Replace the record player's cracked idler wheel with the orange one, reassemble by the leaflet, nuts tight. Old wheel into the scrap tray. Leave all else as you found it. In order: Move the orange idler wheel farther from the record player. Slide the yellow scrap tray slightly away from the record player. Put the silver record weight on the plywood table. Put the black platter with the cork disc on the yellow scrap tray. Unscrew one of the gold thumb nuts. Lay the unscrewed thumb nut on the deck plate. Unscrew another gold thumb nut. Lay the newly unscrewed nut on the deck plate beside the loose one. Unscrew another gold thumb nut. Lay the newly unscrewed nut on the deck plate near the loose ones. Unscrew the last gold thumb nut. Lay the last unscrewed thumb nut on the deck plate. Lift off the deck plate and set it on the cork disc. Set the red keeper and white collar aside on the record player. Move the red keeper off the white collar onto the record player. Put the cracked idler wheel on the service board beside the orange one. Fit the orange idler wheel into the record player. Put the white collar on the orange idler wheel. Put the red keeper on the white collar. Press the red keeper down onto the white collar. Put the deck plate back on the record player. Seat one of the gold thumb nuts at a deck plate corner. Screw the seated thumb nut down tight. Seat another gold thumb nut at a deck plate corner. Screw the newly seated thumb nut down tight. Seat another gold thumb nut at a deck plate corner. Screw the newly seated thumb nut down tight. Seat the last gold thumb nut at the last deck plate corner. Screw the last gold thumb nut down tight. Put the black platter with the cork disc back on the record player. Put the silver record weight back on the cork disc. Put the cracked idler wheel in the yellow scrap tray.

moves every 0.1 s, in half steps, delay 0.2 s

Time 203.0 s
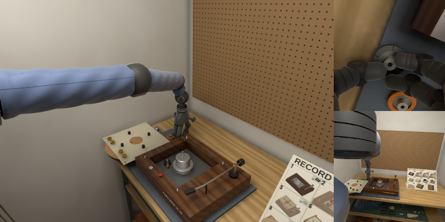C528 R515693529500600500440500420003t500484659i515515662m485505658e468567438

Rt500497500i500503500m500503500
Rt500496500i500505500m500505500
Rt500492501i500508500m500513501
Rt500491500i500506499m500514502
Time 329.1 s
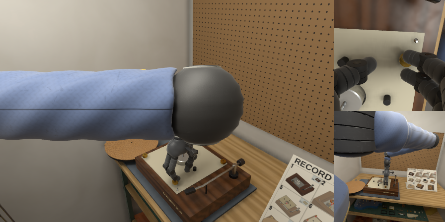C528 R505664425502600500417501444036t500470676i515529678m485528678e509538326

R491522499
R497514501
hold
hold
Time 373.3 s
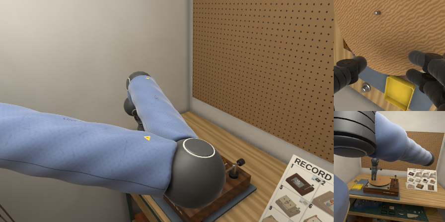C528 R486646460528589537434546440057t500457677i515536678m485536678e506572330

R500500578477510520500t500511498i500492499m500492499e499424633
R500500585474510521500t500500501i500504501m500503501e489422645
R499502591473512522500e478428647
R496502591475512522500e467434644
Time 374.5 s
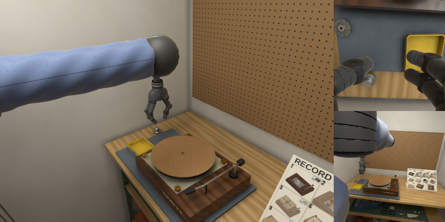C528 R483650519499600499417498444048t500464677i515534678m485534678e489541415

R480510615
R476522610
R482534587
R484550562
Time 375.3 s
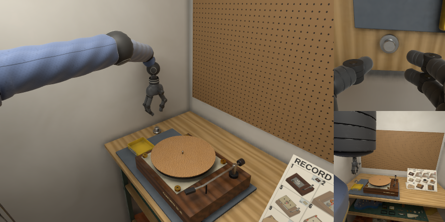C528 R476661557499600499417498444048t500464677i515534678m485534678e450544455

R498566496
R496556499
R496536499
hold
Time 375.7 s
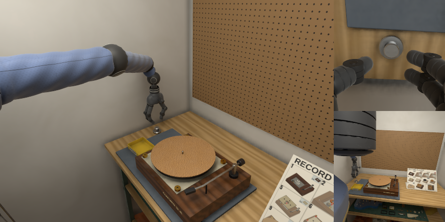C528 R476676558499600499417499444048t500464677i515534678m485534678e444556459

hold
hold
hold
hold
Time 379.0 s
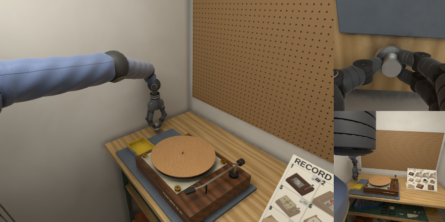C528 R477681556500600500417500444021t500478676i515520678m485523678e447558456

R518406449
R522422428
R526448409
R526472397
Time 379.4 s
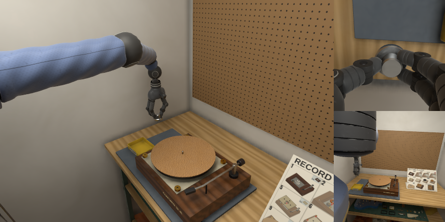C528 R480660549501600501418501443020t500479676i515520678m485523678e463541446

R527488393
R526492390
R525494389
R527492390
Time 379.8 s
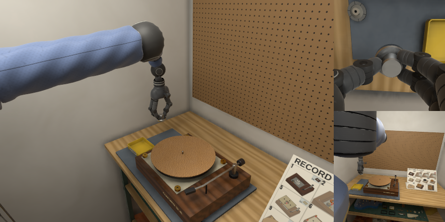C528 R486653528501600501418501443020t500479676i515520678m485523678e482533425

R525494391
R525494391e546490403
R525494391e541488404
R524492393e535486405
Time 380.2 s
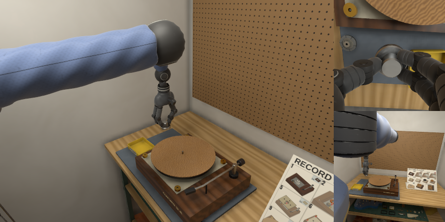C528 R492652505501600501418501443020t500479676i515520678m485523678e496531402

R524494400
R525496410
R525502428
R524506444
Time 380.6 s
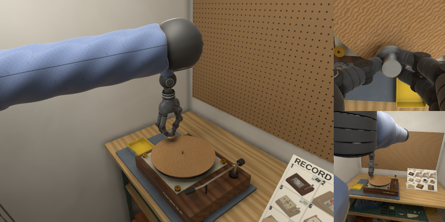C528 R498651482500600501418501443020t500479676i515520678m485523678e504528381

R522508457
R520506467
R511502481
hold
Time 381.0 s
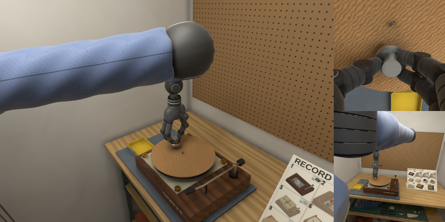C528 R504652469500600500418500443020t500479676i515520678m485523678e507529368

hold
hold
hold
hold
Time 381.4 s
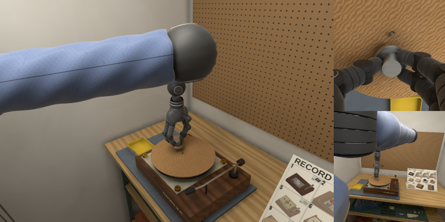C528 R506653467500600500418500443020t500479676i515520678m485523678e508529366

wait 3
R505498489
R514498476e502494482
R519498469
R519498469
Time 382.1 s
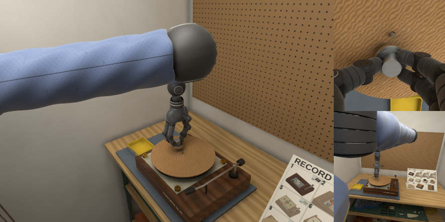C528 R506653466500600500418500443020t500479676i515520678m485523678e508529365

R516498472
R513498477
R507498486
hold
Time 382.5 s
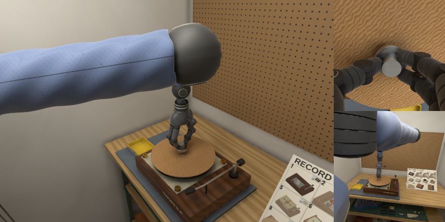C528 R511653460500600500418500443020t500479676i515520678m485523678e509528359

hold
hold
R497498501
R497504501
R496508499
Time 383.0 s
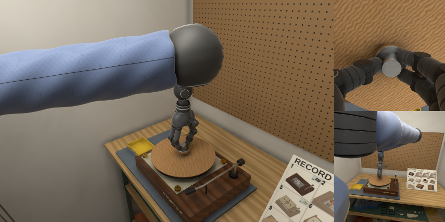C528 R512653458500600500418500443020t500479676i515520678m485523678e509528358

R496508499
R497508501
R498508499
R498510499
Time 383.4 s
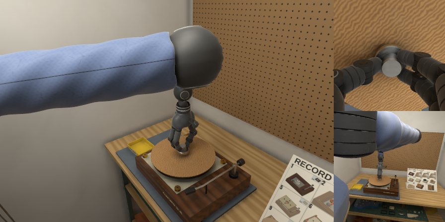C528 R512655458500600500418500443020t500479676i515520678m485523678e509529358

R498510499
R497510501
R497508501
R497506501
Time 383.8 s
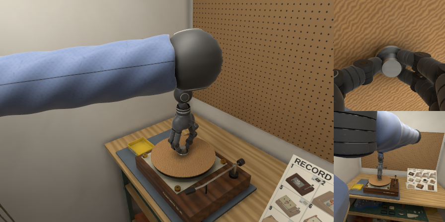C528 R512658458500600500418500443020t500479676i515520678m485523678e509531359

R497498501
hold
hold
hold
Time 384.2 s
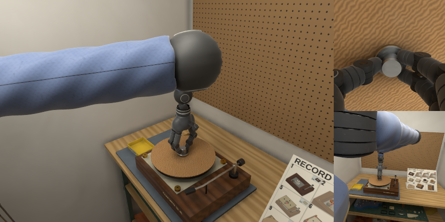C528 R512658458500600500418499443020t500479676i515520678m485523678e509531359

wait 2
Rt500509497i500493498m500491498
Rt500501500i500499500m500499500
Rt500499500i500501500m500501500
Rt500498500i500503500m500503500
Rt500497500i500504500m500503500
Rt500492500i500507500m500507500
Rt500490500i500510500m500509500
Ri500508500m500506500
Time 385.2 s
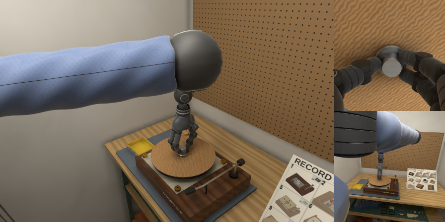C528 R512658458500600500418500443026t500476677i515524678m485526678e509531359

hold
hold
hold
hold
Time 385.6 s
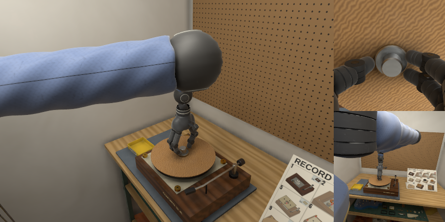C528 R512658458500600500418500443045t500466677i515533678m485533679e509531359

R497496498
R497492498
R497482501
R497464501
R497452501
R496454499
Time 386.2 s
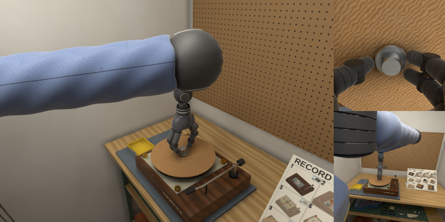C528 R512656458500600500418500443045t500466677i515533678m485533679e509530358

R496466499
R497484501
hold
hold
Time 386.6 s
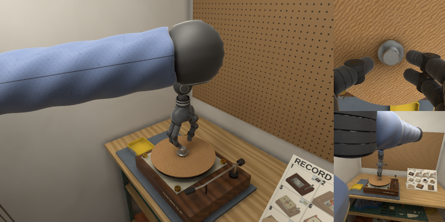C528 R512647458500600500418500443045t500466677i515533678m485533679e509526356

hold
Rt500497501i500502501m500502500
Rt500485504i500515503m500514503
Rt500464505i500533504m500534504
Rt500452500i500548500m500543501
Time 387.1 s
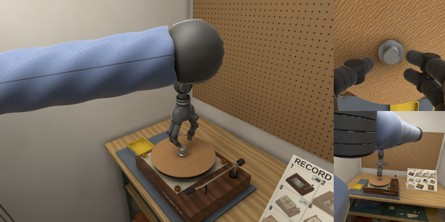C528 R512647458500600500418500443045t500466677i515533678m485534679e509526357

Rt500458496i500538498m500539497
Ri500527495m500528495
Rt500489497
hold
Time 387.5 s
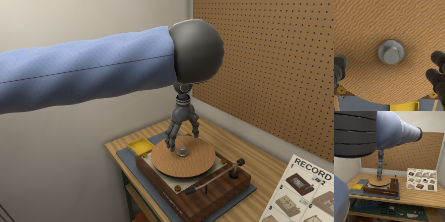C528 R512647458500600500418500443136t500419680i515578681m485575681e509526357

hold
Rt500496497i500500499m500501499
Rt500505502i500486505m500486505
Rt500517506i500486504
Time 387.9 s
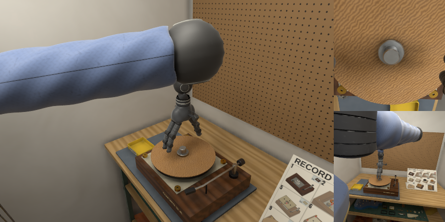C528 R512647458500600500418500443152t500408677i515590678m485590678e509526357

Rt500517506i500486504m500486504
Rt500517505i500486503m500486503
Rt500516504i500486503m500486503
Rt500515503i500486502m500486502
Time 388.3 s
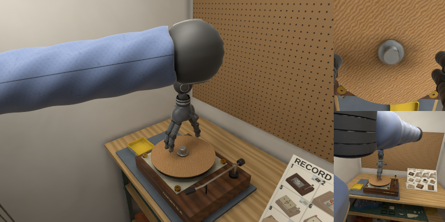C528 R512647458500600500418500443135t500420681i515577682m485578682e509526357

Rt500512502i500486502m500486502
Rt500509501i500486501m500486501
Rt500507501i500486501m500486501
Rt500506500i500486500m500488500
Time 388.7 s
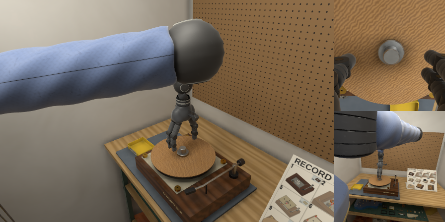C528 R512647458500600500418500443101t500438685i515561685m485561685e509526357

Rt500505500i500489500m500490500
R498500503t500490495i500520496m500521496
R497504529500496500500t500490491i500525493m500525492
R499510562500492500500t500497492i500521493m500521493
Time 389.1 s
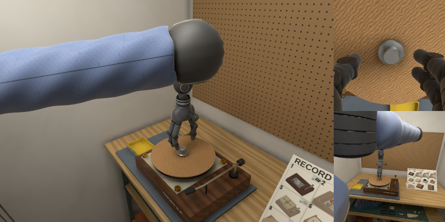C528 R512647458500600500418500443077t500445685i515544685m485546686e509526357

R500514589501488498500t500507495i500506495m500507495e484502591
R501516602501486498500t500512498i500494498m500494498
R500514607501486498500t500511499i500490499m500491499
R500516607501486498500t500506500i500488500m500489500
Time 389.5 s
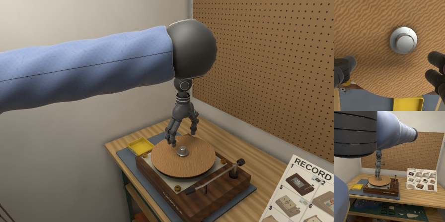C528 R512649470499600500421499439104t500441677i515566679m485568679e507527369

R499516608501486498500t500501500i500488500m500488500
R501516609502486497500i500488498m500488500
R501516609502486497500t500503499i500488493m500488498
R500518607502484497500t500509490i500488487m500488491
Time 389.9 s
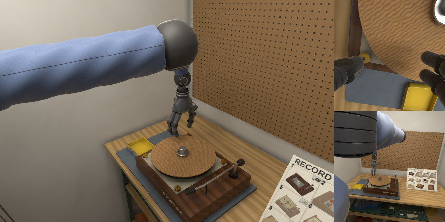C528 R513653493499600500428499431082t500450677i515554678m485557678e500530392

R501520605502484497500t500512486i500487485m500488486e431522615
R501526598502486497500t500512485i500489489m500488485
R499538577501490496500t500509490i500490494m500489490
R500550550501494496500t500506495i500491498m500490495
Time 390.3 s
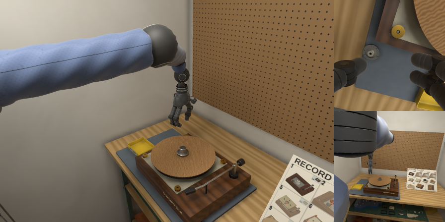C528 R514657516499600500436499423057t500459668i515537666m485540670e488535417

R501556527501496498500i500494499m500491498
R501560513t500503500i500495500
R498564503t500505500m500496500
R497564501t500504500i500501500m500501500
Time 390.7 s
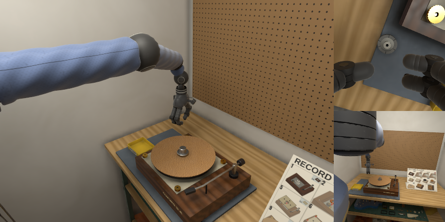C528 R514666529499600500440499420036t500468658i515526660m485527660e476544433

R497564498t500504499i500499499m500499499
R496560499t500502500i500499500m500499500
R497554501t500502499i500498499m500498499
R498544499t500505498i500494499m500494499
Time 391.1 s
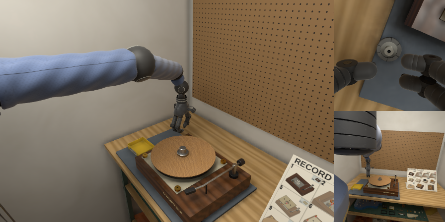C528 R514680529499600500440499420029t500473658i515524660m485525660e471554436

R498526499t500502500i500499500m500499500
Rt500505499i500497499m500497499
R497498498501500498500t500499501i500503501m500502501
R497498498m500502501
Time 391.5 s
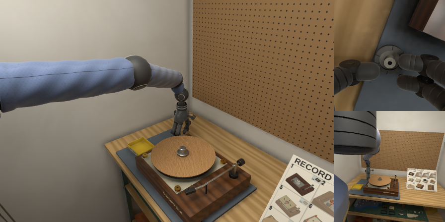C528 R514690529500600500440500420021t500477657i515520659m485521659e468561439

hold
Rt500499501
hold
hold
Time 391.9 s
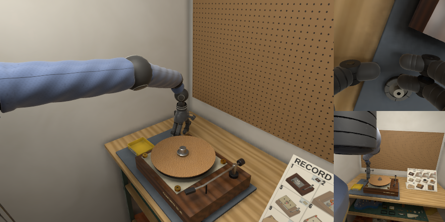C528 R514690529500600500440500420024t500476658i515522660m485522660e468561438

R479492505
R461486512
R443488517
R437494518
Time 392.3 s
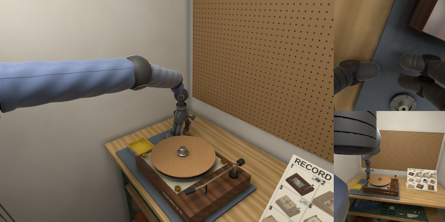C528 R513689530500600500440500420025t500476659i515523660m485523660e469560438

R433498520
R438500521
R454506515
R470512509
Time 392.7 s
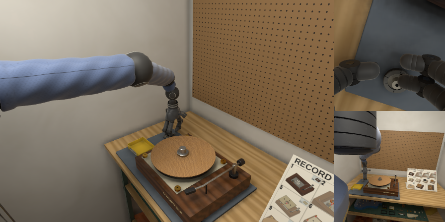C528 R501688534501600500440501420025t500476659i515523660m485523660e469558438

R484510502
R493504500
hold
hold
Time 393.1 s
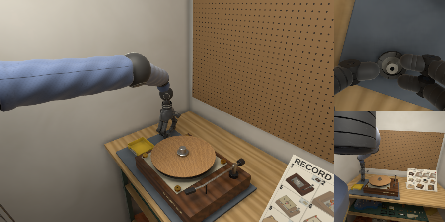C528 R494690536500600500440500420025t500476659i515523660m485523660e468559439

R485506504t500505500i500496500m500496500
R473510508i500495500m500495500
R477516506t500505500
R492516502t500503500i500495500m500495500
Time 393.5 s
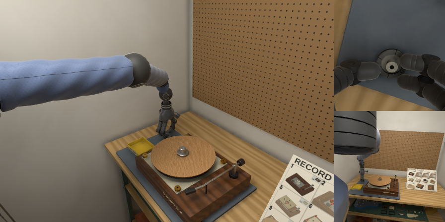C528 R492691537500600500440500420021t500478659i515521660m485521660e467559440

R498512499t500503500i500495500m500495500
Rt500503500i500495500m500495500
Rt500504500i500499500m500495500
Rt500499500i500501500m500495500
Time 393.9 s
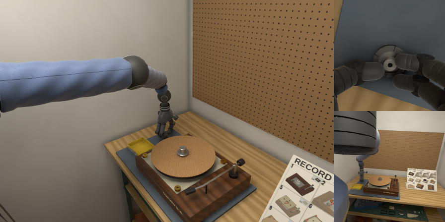C528 R491693537500600500440500420011t500482659i515516660m485515660e465561441

Rm500495500
Rm500495500
Rt500502499i500498499m500500499
Rt500506498i500496499m500499499
